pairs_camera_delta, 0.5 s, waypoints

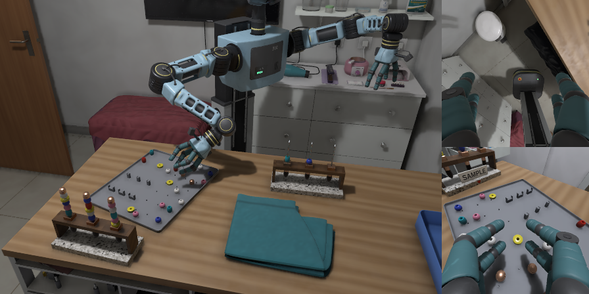R -154 62 1289, -79 61 -2, -42 -52 74, 30, tips 19 -23 131, 19 23 131, -19 23 131, -19 -23 131. L 625 -256 1415, 0 85 52, -78 33 -53, 112, tips 19 66 131, 19 -66 131, -19 -66 131, -19 66 131. Base. Camera 1657, 0 -85 -52

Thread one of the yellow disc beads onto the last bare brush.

R: position x=-36 y=+28 z=+10 rotation rx=-5.2 ry=+3.6 rz=+6.0 grip=-1 thumb thumb_x=+0 thumb_y=+1 thumb_z=+0 index index_x=+0 index_y=+0 index_z=+0 middle middle_x=+0 middle_y=+0 middle_z=+0 ring ring_x=+0 ring_y=+0 ring_z=+0 | L: position x=+0 y=+0 z=+0 | base forward=+0 left=+0 turn_left=+0.0
